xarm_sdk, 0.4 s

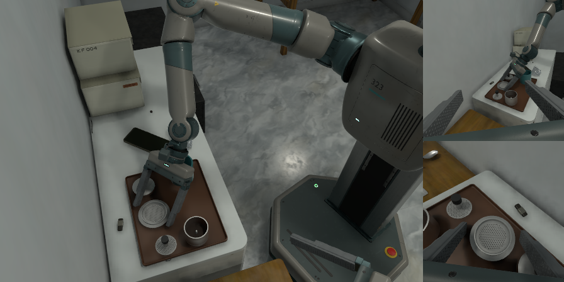R 689 -271 23, 61 24 -75, 36 -93 0, 109. L 623 119 295, 28 -91 -31, -96 -30 1, 128. Camera 862 230 913, -40 -52 -75, -80 60 1
right.set_servo_cartesian([688.9, -270.8, 23.3, -179.9, -41.1, 21.1])
right.set_gripper_position(724)
left.set_servo_cartesian([622.8, 118.7, 294.6, 177.7, -72.1, -70.7])
left.set_gripper_position(850)

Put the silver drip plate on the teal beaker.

right.set_servo_cartesian([688.5, -270.6, 21.7, -179.9, -41.1, 21.1])
right.set_gripper_position(531)
left.set_servo_cartesian([623.0, 118.6, 294.7, 177.9, -72.1, -70.9])
